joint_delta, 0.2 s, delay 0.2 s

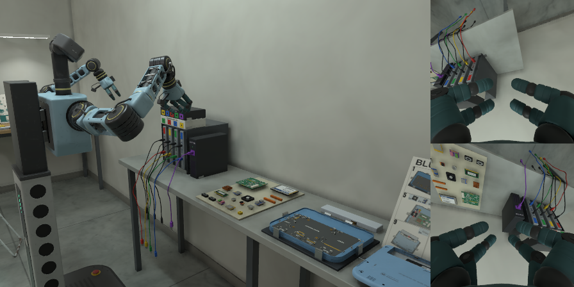R joints 139 90 -100 122 103 -91 -74, 418 -332 1122, 50 18 -85, -34 94 1, 36, tips 19 -26 111, 19 26 111, -19 18 131, -19 -19 131. L joints 136 89 -98 121 103 -92 -75, 418 334 1122, 49 -18 -85, 34 94 0, 23, tips 19 20 109, 19 -20 109, -19 -19 109, -19 20 109. Torso joints 634. Base. Camera -317 -1495 1324, 60 77 -24, 79 -62 -1

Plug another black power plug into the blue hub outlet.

R498502498503498503501501t500500500i500500500m500500500r500500500 L497503499502498503499500t500500500i500500500m500500500r500500500 T492 B500500500
